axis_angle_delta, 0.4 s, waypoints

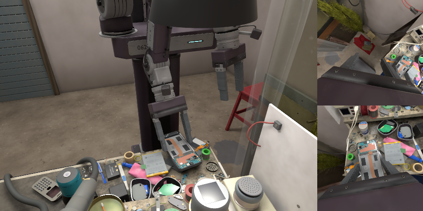R 431 -68 42, 51 10 -85, 15 -99 -3, 77. L 380 135 168, 22 12 -97, 47 -88 0, 78. Camera 909 -226 504, -83 18 -53, 24 97 -4

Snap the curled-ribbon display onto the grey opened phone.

right position: 0.8 -0.1 -0.4; rotation: -0.58 -0.81 0.01 0.1; gripper: 6.6
left position: 0.0 0.0 0.0
